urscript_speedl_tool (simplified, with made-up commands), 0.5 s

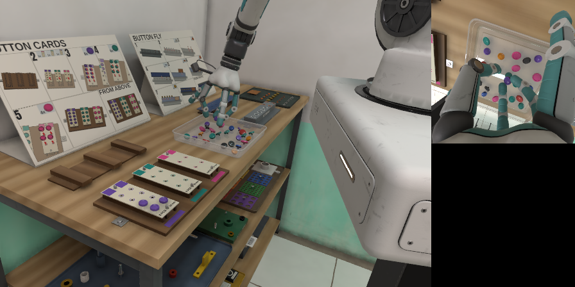R 18 321 929, -24 96 -11, 86 27 43, 30, tips 0 -22 146, 103 -34 137, 14 18 146, -15 19 146, -103 -34 137. Base. Camera 393, 3 41 91, 100 -8 0

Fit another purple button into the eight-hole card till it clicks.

speedl(in_tool([-0.150, -0.137, 0.024, 0.17, -0.21, -0.64]), a=5)
rq_move(209)
set_thumb([0.000, 0.000, 0.000])
set_index([0.000, 0.000, 0.000])
set_middle([0.000, 0.000, 0.000])
set_ring([0.000, 0.000, 0.000])
set_little([0.000, 0.000, 0.000])
set_base([0.000, 0.000, 0.000])
